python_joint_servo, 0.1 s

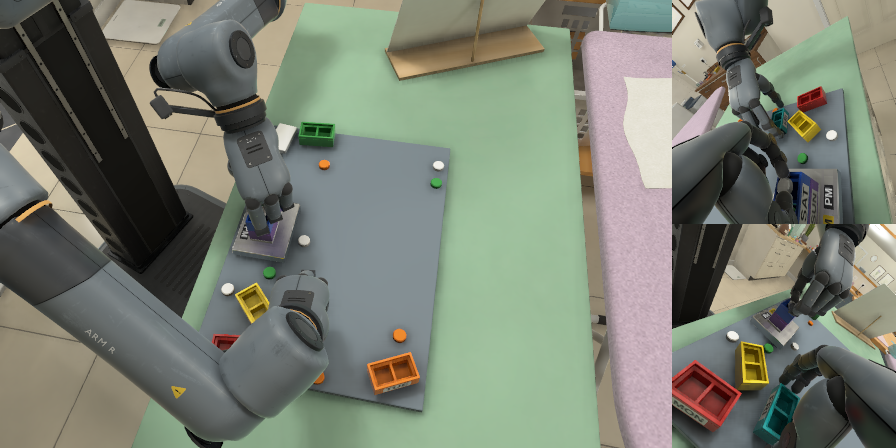R joints 76 40 -124 36 -10 77 47, 610 -217 39, 2 1 -100, -45 89 0, 73, tips 17 2 123, 28 91 125, 6 93 124, -13 40 67. L joints 36 18 -63 106 16 -77 44, 483 -108 75, -1 4 -100, -83 56 3, 5, tips 17 -30 108, 25 -59 109, 6 -44 68, -13 -42 60. Torso joints 727. Base. Camera 800 -404 674, -30 46 -83, 86 52 -2
right.servo_j([1.325, 0.692, -2.166, 0.635, -0.171, 1.336, 0.823])
right.gripper.move(0.073)
right.move_thumb(0.017, 0.002, 0.123)
right.move_index(0.028, 0.091, 0.125)
right.move_middle(0.006, 0.093, 0.124)
right.move_ring(-0.013, 0.040, 0.067)
left.servo_j([0.634, 0.313, -1.092, 1.845, 0.274, -1.338, 0.767])
left.gripper.move(0.005)
left.move_thumb(0.017, -0.030, 0.108)
left.move_index(0.025, -0.059, 0.109)
left.move_middle(0.006, -0.044, 0.068)
left.move_ring(-0.013, -0.042, 0.060)
torso.move(0.727)
base.move(0.000, 0.000, 0.000)

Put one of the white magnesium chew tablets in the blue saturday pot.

right.servo_j([1.314, 0.678, -2.167, 0.612, -0.167, 1.340, 0.818])
right.move_middle(0.006, 0.091, 0.124)
right.move_ring(-0.013, 0.040, 0.068)
left.gripper.move(0.000)
left.move_thumb(0.017, -0.033, 0.107)
left.move_index(0.025, -0.057, 0.107)
